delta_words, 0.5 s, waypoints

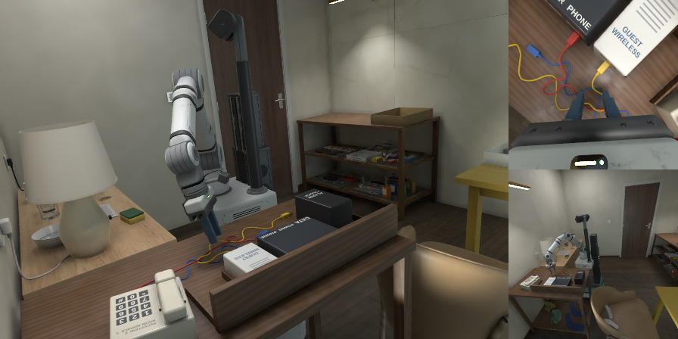R -151 403 842, 23 97 -3, -13 0 -99, 34. Base. Camera 479, -3 27 96, 99 11 0

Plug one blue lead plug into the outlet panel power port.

R right 91 down 11 away 92 tipaway 1 ccw 37 tipright 1
